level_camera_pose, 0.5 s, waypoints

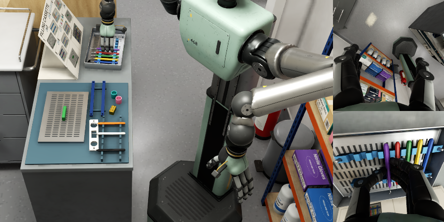R -209 1452 1788, -1 99 -12, -2 -12 -99, 6, tips 0 -13 144, 23 11 147, 0 11 146, -23 11 147. L 263 1136 781, 0 100 0, -68 0 74, 126, tips 0 76 145, 23 -74 147, 0 -74 147, -23 -74 147. Base. Camera 1487, 5 73 68, 100 -6 0
R448863697499599488498488401006t500500500i500500500m500500500r500500500 L566784445500600500432500574126t500500500i500500500m500500500r500500500 B500500500

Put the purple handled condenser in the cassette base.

R448863697500599488498488401010t500498499i500502500m500502500r500502500
